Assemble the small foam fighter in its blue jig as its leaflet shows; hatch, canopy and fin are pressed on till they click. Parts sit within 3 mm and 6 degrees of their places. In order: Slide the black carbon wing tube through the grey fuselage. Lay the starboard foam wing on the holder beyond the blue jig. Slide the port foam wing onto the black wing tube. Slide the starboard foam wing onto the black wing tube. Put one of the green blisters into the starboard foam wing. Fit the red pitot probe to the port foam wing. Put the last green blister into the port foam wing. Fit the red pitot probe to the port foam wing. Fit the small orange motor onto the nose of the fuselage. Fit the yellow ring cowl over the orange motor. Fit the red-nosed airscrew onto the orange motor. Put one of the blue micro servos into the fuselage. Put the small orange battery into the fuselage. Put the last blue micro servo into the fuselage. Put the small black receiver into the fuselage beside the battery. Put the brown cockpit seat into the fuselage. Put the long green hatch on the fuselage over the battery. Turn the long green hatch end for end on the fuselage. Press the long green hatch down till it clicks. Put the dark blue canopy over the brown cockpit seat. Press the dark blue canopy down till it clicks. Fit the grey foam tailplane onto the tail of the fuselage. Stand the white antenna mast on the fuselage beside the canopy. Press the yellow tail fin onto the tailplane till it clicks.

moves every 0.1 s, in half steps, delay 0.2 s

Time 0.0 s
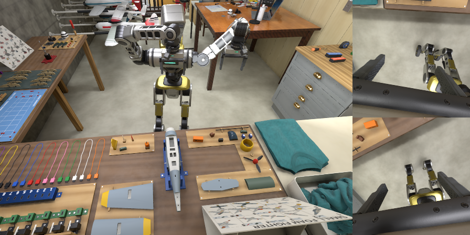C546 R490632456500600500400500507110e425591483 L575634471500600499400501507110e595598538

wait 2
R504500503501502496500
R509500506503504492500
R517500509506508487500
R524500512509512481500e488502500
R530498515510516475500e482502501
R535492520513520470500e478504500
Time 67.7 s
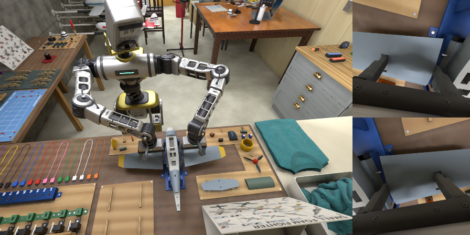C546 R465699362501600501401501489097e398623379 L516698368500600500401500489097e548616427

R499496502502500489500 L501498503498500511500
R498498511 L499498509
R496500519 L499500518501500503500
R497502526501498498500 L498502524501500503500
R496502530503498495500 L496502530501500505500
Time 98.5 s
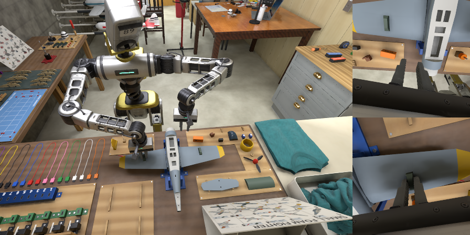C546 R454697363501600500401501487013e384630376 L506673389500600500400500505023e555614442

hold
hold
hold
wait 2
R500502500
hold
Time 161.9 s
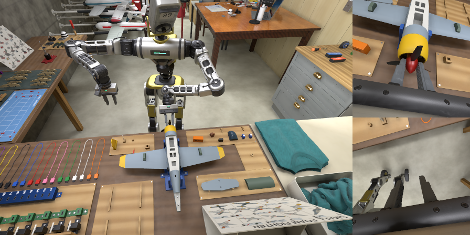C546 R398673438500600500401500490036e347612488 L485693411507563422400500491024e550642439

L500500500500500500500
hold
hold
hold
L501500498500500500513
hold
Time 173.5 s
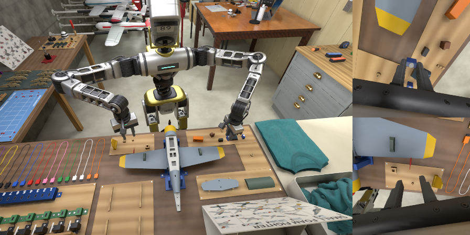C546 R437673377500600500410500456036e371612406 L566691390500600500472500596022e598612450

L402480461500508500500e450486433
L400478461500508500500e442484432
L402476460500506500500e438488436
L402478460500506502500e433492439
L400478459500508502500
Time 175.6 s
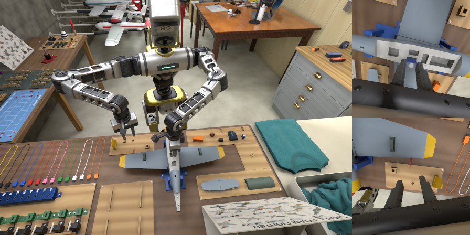C546 R436673377500600500410500456036e371612406 L493682361499600498489501599022e544613412

L505504505488500517500e549494512
L503504504490500513500
L502504502
L500508500
L498508500
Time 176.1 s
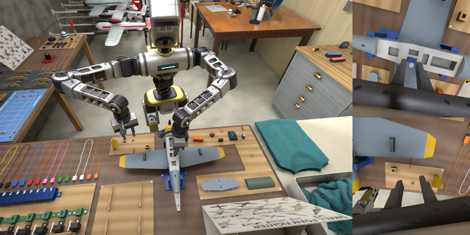C546 R436673377500600500410500456036e371612406 L494683362487599489489509599022e554613415

L500506500
L504502502
L504500502502500498500
L500500500507500489500
L496502498512500483500
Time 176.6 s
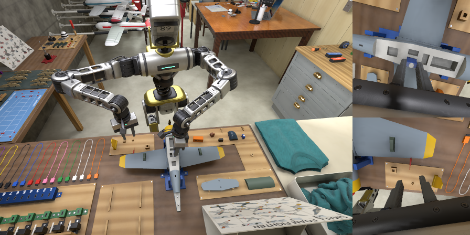C546 R436673377500600500410500456036e371612406 L494684362487599490489509599022e554614414

L496504498514500482500
L498504500512500485500
L498506500505500491500
L498510498
L500510498500500500500
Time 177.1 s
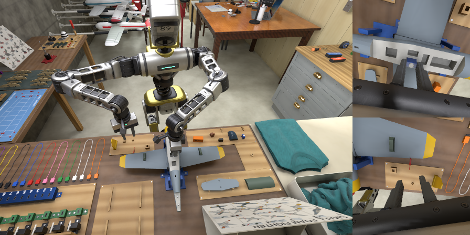C546 R436673377500600500410500456036e371612406 L493685362501600500489500599022e543615412

L500510500
L500510500
L500510500
L500508500
L500506500
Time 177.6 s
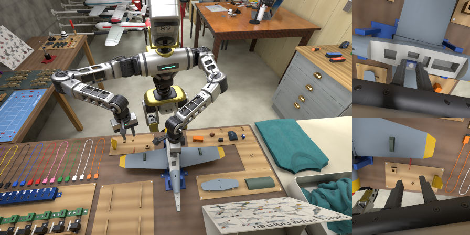C546 R436673377500600500410500456036e371612406 L493688362501600500489500599022e542617412

L500504500
hold
hold
L500502500500500500510
L500502500500500500509
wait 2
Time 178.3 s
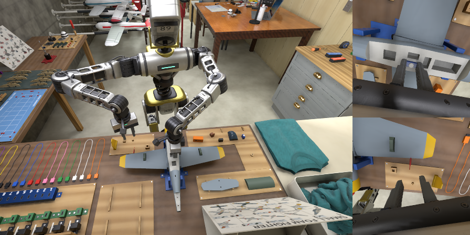C546 R436673377500600500410500456036e371612406 L494689362501600500489500599031e542617412

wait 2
L502488502
L505466507
L519456523500502500500e533462508
L542470548e566458518
L560488568502504500500e587468527
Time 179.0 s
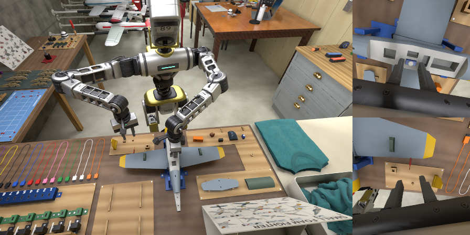C546 R436673377500600500410500456036e371612406 L494684363501600500490500599031e546613413

L565498575502504500500e589476533
L563502574500504500500e582482537
L563506574500506500500e581486542
L563512572502506500504e575494544
L562524570502504500500e569500545
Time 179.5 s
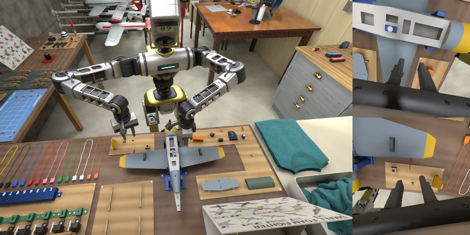C546 R436673377500600500410500456036e371612406 L510682381500600499493501600031e569606422

L558538566502504500504e559508542
L551552561
L540560549500502500500
L523560527500502500500
L509546511
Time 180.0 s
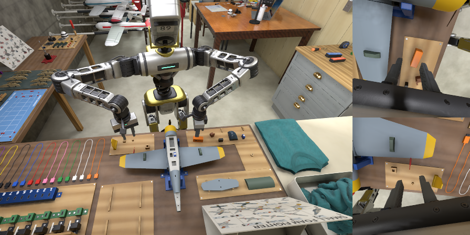C546 R436673377500600500410500456036e371612406 L525691399500600500497500600039e584609432

L502524502
hold
hold
L502516500500510500500
L504534500502520500500
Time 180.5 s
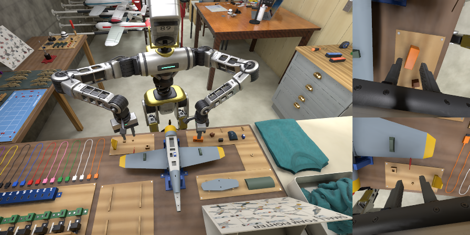C546 R436673377500600500410500456036e371612406 L527699401500600500498500600039e584613432

L504542502
L502538500500506500500
L500522500
hold
hold
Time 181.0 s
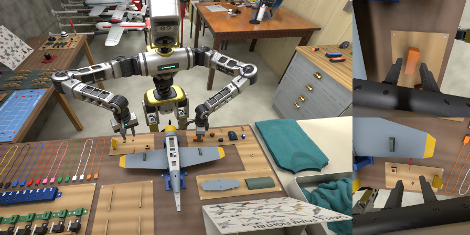C546 R436673377500600500410500456036e371612406 L528708401500600501508499600039e584618431

L500500500500498500461
hold
hold
hold
hold
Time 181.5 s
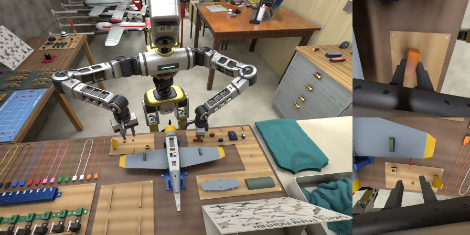C546 R436673377500600500410500456036e371612406 L528708401500600500507500600023e584618431

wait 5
L498468500500498500500e500476502
L492438497500492500500e500458504
L483422490500480500500
L475420487500470500500
L471422486500464498500
L471430486500462498500
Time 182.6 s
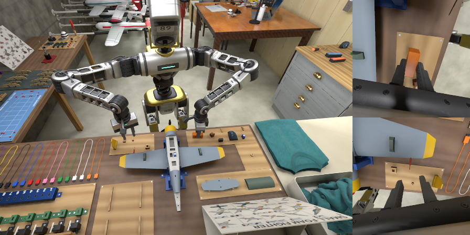C546 R436673377500600500410500456036e371612406 L525693399500600500493500600023e583609431

L470442484500464500500
L472454482500464502500e475472489
L472466484500462500500
L472474484500462500500
L470480484500464500500
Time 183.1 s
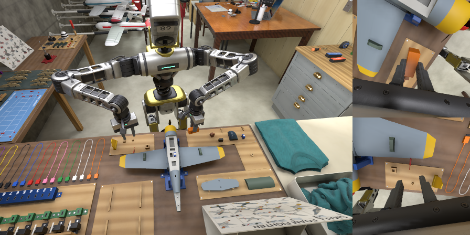C546 R436673377500600500410500456036e371612406 L517678395500600500459500591023e577601429

L472486484500464500500
L471492486500464500500
L472494484500462500500
L472498484500462500500e471492486
L471500486500464500500e469492486
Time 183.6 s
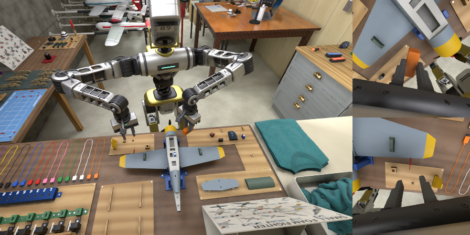C546 R436673377500600500410500456036e371612406 L509675391500600500430500572023e570600424

L472500484498464500500e469494486
L470498484498464500500e469496486
L470500484500462500500e469498486
L472500484500462502500e471498488
L472500484500464502500
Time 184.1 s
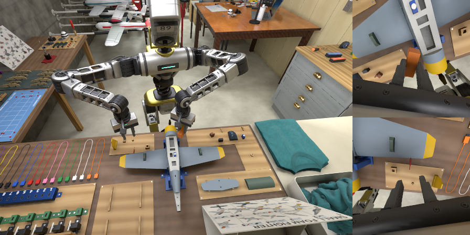C546 R436673377500600500410500456036e371612406 L500675387500600500408500540023e561598420

L472498484500464500500
L472498484500464500500
L471500486498464500500
L469502486498462500500
L472508484500464500500
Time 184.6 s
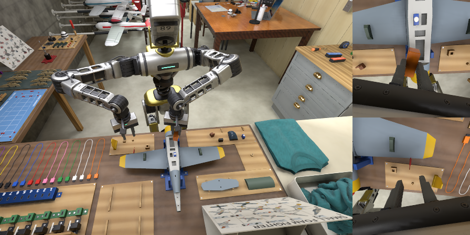C546 R436673377500600500410500456036e371612406 L493675383500600500401500510023e553598418

L481524490500474500500
L489538495500486500500e481514492
L496528498500494500500
hold
L500500500
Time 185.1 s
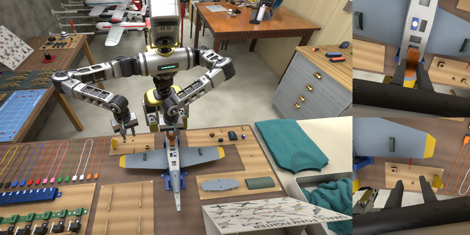C546 R436673377500600500410500456036e371612406 L489680381500600500401500489023e547601415

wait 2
L500500500
L502502500497500506500
L504504499490500513500
L504504500488500517500
L502504500493500511500
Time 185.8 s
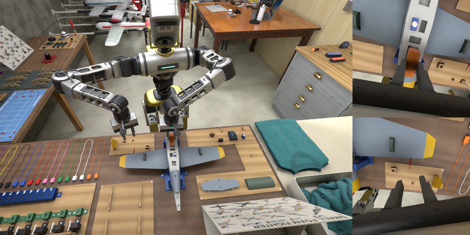C546 R436673377500600500410500456036e371612406 L489681381494600496401494489023e550601416

L500506500
L500506500
L500506500
L502504502
L503502504
